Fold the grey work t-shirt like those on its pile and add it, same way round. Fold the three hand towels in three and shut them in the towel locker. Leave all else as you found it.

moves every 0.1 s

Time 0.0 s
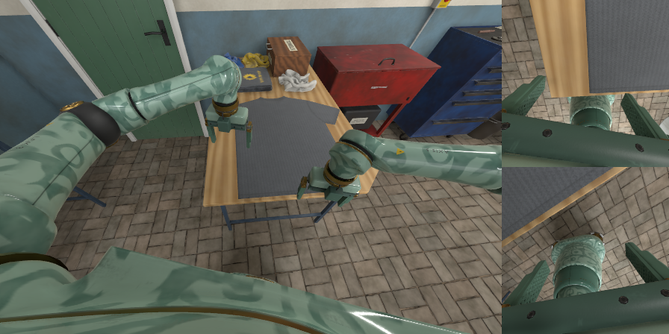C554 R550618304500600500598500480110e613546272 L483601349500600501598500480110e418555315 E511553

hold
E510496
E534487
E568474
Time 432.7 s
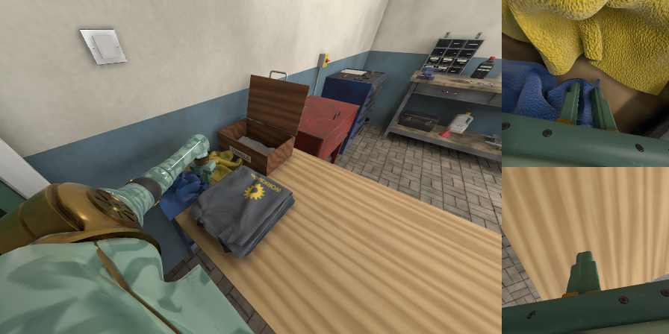C541 R599607235517597519565474571000e613555156 L445647394499600501594502467018e424587324 E542540

L495502501
L495502501500500500495
L495502501
L496502501
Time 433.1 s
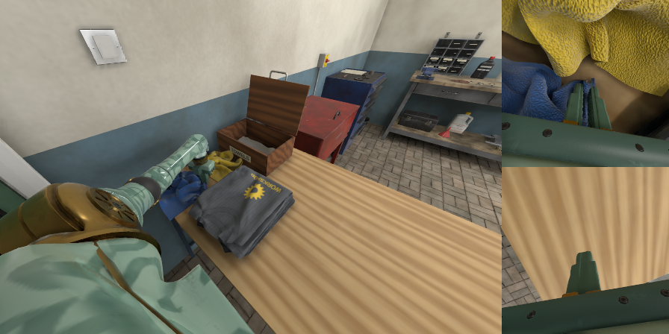C541 R599607235517597519565474571000e613555156 L443647394499600501594502467009e424587324 E542540

L497502500
hold
hold
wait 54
L499492499
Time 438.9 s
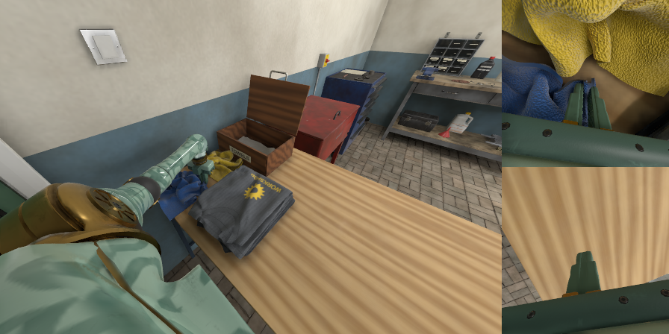C541 R599607235517597519565474571000e613555156 L443647395499600501594502467009e424587324 E542540

L499482499500500501500
L499476501505502504500
L498475501511503507500
L496474501513503508500
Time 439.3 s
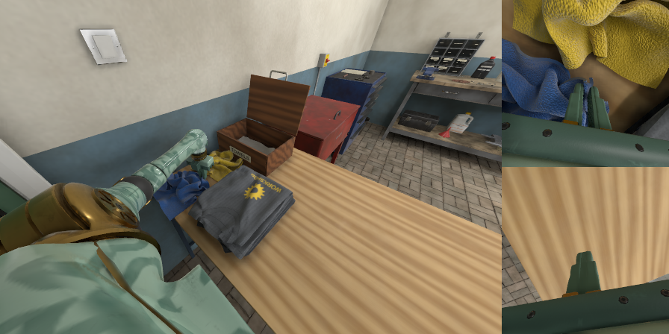C541 R599607235517597519565474571000e613555156 L442638395493599510593510465009e418585322 E542540

L495474500513504508500e481497489
L494473499513504508500
L492473497513504508500
L492472496514504508500
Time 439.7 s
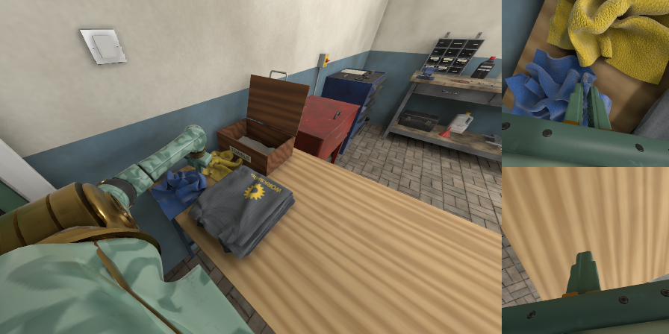C541 R599607235517597519565474571000e613555156 L440626394483594530589528464008e409583318 E542540

L491471495513504508500
L490470494513504508500
L490471494512503508500
L493483496508502505500
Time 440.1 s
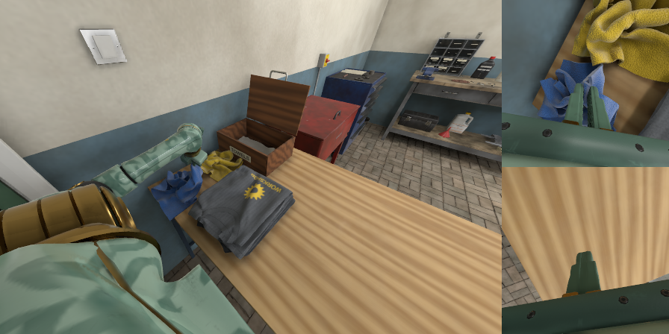C541 R599607235517597519565474571000e613555156 L436614392475584549583545467008e401579312 E542540

L497494499
hold
hold
hold
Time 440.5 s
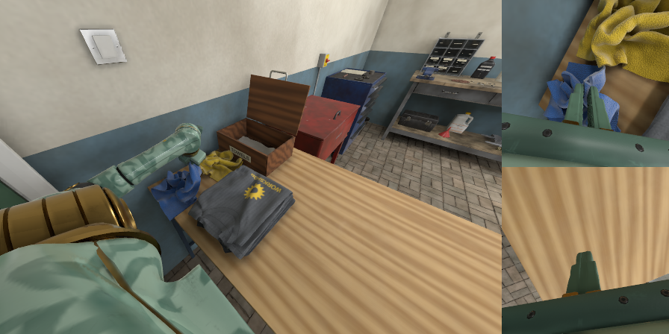C541 R599607235517597519565474571000e613555156 L435612392474582551582547467008e400579311 E542540

hold
hold
L500501500
hold
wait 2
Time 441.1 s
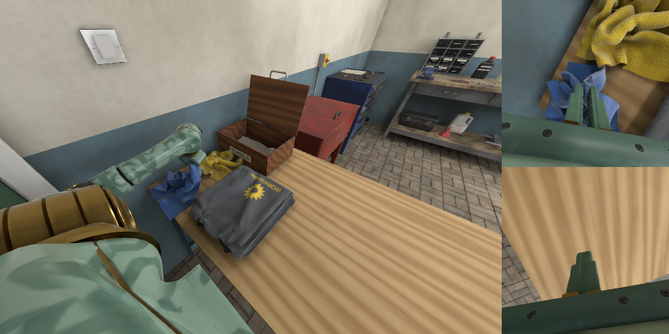C541 R599607235517597519565474571000e613555156 L435613392474582551582547467008e400579311 E542540

L499498500
L496493501503500501500
L492483502508501503500e493496494
L489472503512503504500e487491490
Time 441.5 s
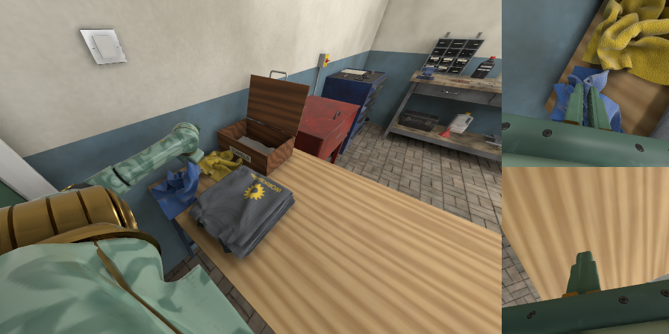C541 R599607235517597519565474571000e613555156 L432608392472577557581551470008e399579310 E542540

L487461505516505506500e483486488
L489453504519506506500e481485486
L493445503521507506500e481484485
L497442501521508506500e482483485
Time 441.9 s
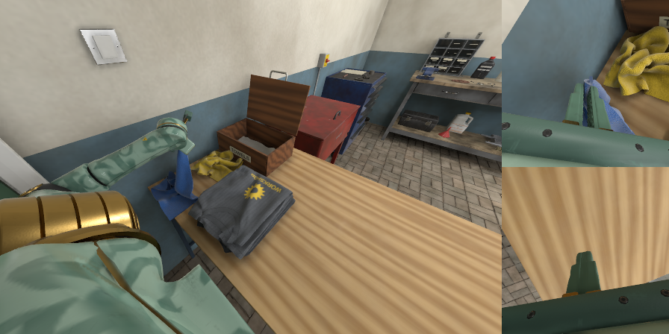C541 R599607235517597519565474571000e613555156 L428587394473555579573565479008e391573304 E542540

L502443498520509505500e484484485
L506451496517509503500e487486487
L506464496513507502495e491490490
L505480497507504501500e495494495
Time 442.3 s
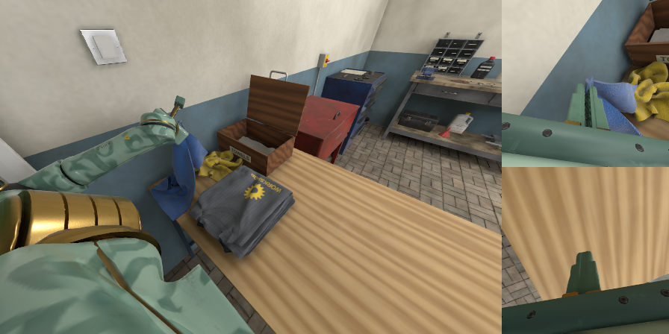C541 R599607235517597519565474571000e613555156 L430568392481535592568572487004e386567299 E542540

L502492499
L500498500501500500500
hold
hold
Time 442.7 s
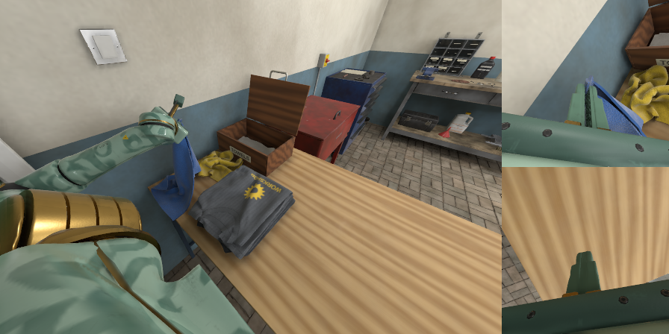C541 R599607235517597519565474571000e613555156 L430567392481534592568572487004e385566299 E542540

hold
hold
hold
hold
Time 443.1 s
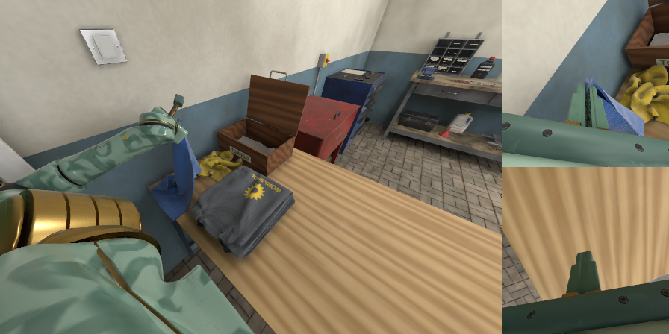C541 R599607235517597519565474571000e613555156 L430567392481534592568572487004e385566299 E542540

hold
hold
hold
hold
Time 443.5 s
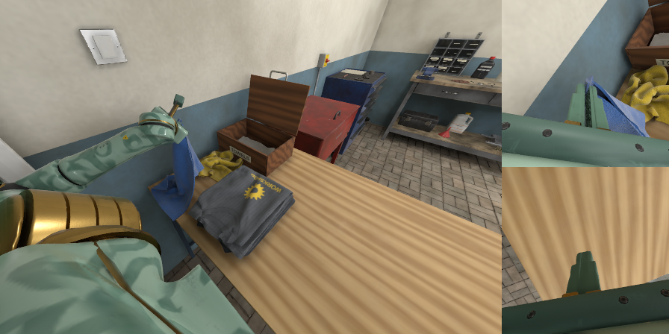C541 R599607235517597519565474571000e613555156 L430567392481534592568572487004e385566299 E542540

hold
hold
hold
hold
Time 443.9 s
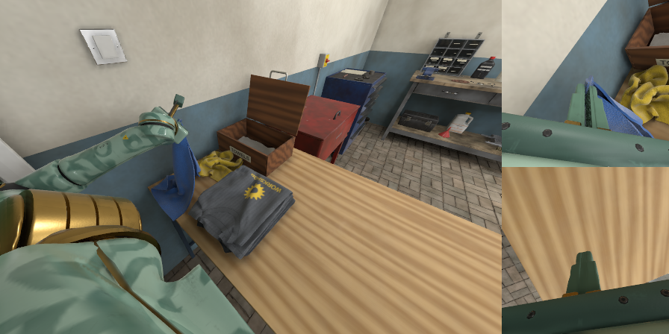C541 R599607235517597519565474571000e613555156 L430567392481534592568572487004e385566299 E542540

hold
hold
hold
hold
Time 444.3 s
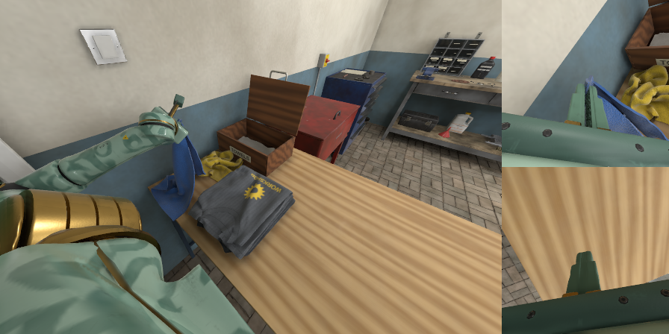C541 R599607235517597519565474571000e613555156 L430567392481534592568572487004e385566299 E542540

hold
hold
hold
hold
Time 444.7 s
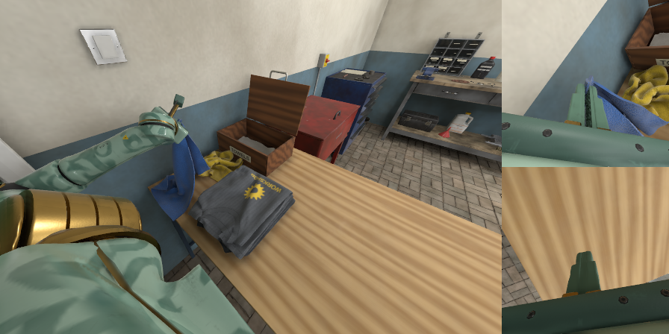C541 R599607235517597519565474571000e613555156 L430567392481534592568572487004e385566299 E542540

hold
hold
hold
hold
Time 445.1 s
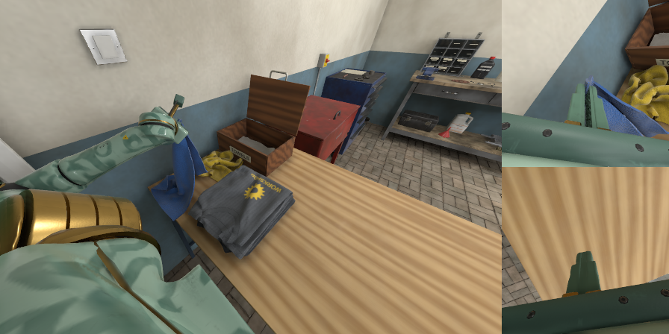C541 R599607235517597519565474571000e613555156 L430567392481534592568572487004e385566299 E542540

hold
hold
hold
hold
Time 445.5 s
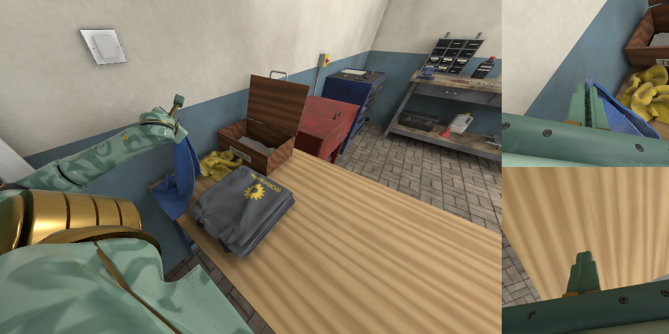C541 R599607235517597519565474571000e613555156 L430567392481534592568572487004e385566299 E542540

hold
hold
hold
hold
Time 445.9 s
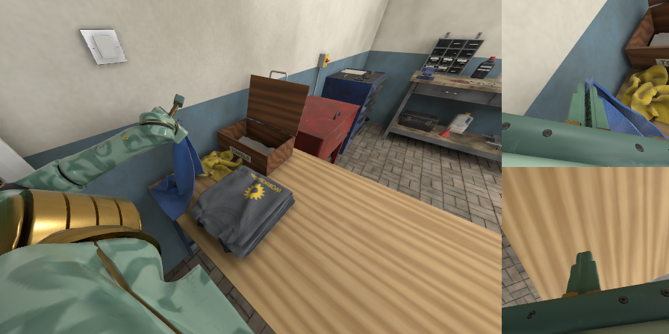C541 R599607235517597519565474571000e613555156 L430567392481534592568572487004e385566299 E542540

hold
hold
hold
hold
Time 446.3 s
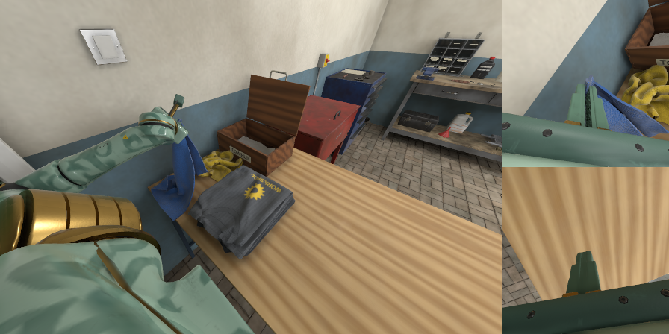C541 R599607235517597519565474571000e613555156 L430567392481534592568572487004e385566299 E542540

hold
hold
hold
hold
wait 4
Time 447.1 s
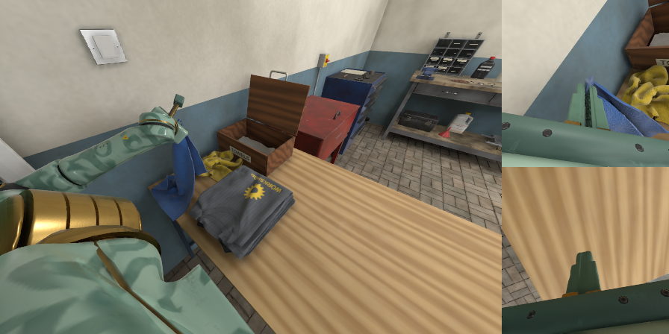C541 R599607235517597519565474571000e613555156 L430567392481534592568572487004e385566299 E542540

hold
hold
hold
hold
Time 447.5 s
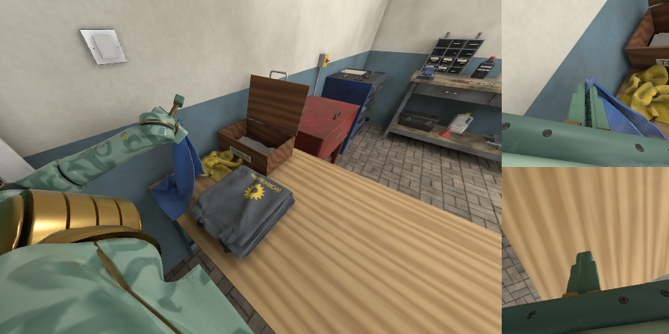C541 R599607235517597519565474571000e613555156 L430567392481534592568572487004e385566299 E542540

hold
hold
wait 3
Le507516500
L499499500e514532499
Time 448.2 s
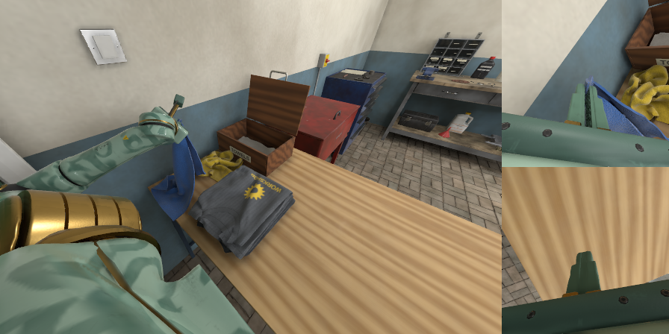C541 R599607235517597519565474571000e613555156 L430567392481534592568572487004e387569299 E542540

Le518537499
Le522538500
Le526539500
Le530538501
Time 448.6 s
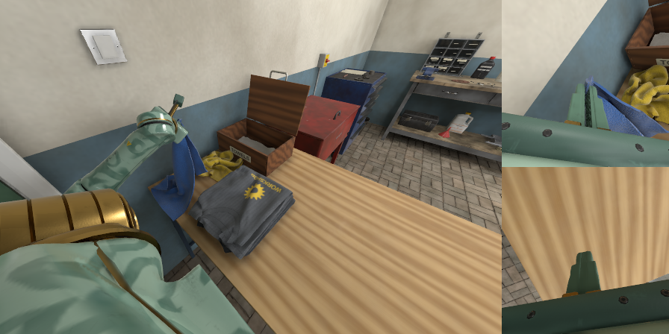C541 R599607235517597519565474571000e613555156 L430567392481535592569572487004e396585299 E542540

L499499499e533536502
Le537534503
Le541531503
Le544527504
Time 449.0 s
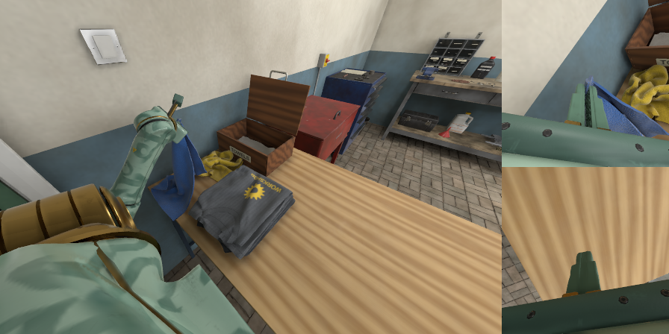C541 R599607235517597519565474571000e613555156 L430567392482534592569572487004e411599300 E542540

Le546524505
L499500500e546520506
Le532512504
hold
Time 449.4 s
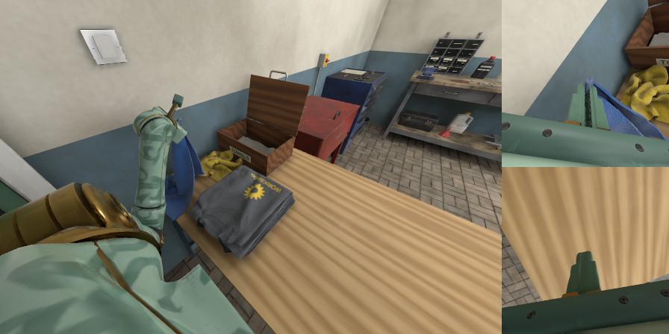C541 R599607235517597519565474571000e613555156 L430567392482534592568572487004e429607302 E542540

hold
hold
hold
hold
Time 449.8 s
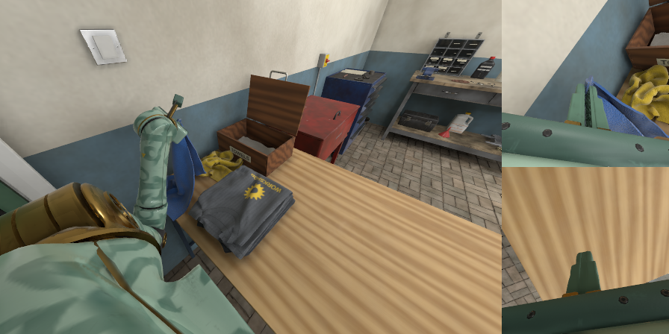C541 R599607235517597519565474571000e613555156 L430567392481534592568572487004e429608302 E542540

hold
hold
hold
L501482500503502503500
L501464500505503505500
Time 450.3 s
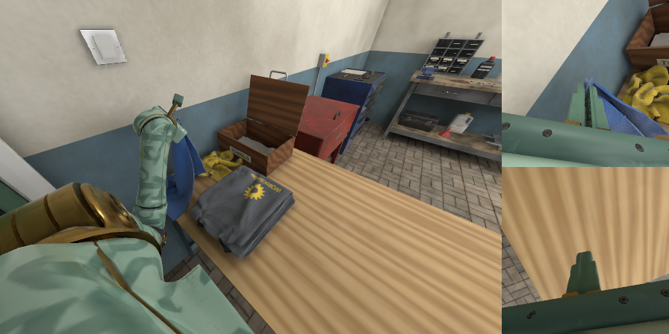C541 R599607235517597519565474571000e613555156 L430565392482533593567573488004e429607303 E542540

L501456500506504506500
L502456501507504506500
L502456501507504506500
L502457500506504506500
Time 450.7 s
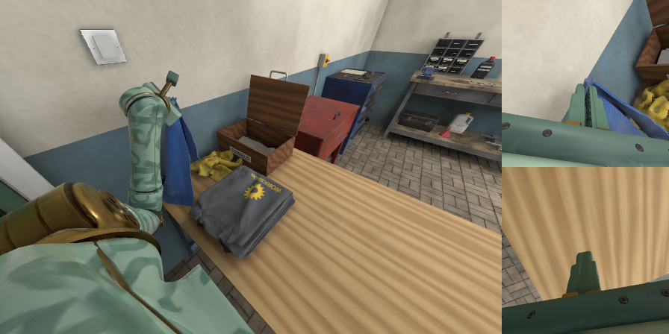C541 R599607235517597519565474571000e613555156 L431546393485523596560579491004e426599313 E542540

L502458500506504506500
L503459501507504506500
L504458501507504506500
L505459501507504506500
